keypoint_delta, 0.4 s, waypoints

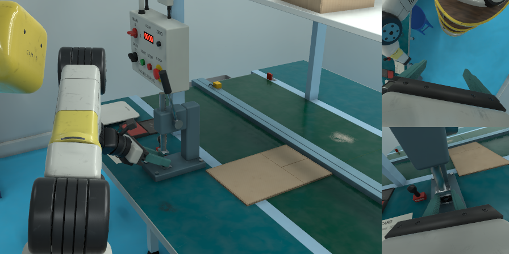R -86 785 1354, 74 53 42, 49 0 -87, 34. L -475 310 979, 0 100 0, -87 0 -50, 110. Camera 827, 0 44 90, 100 0 0

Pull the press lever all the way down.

R497499498494499510506499490 L500500500500500500500500500
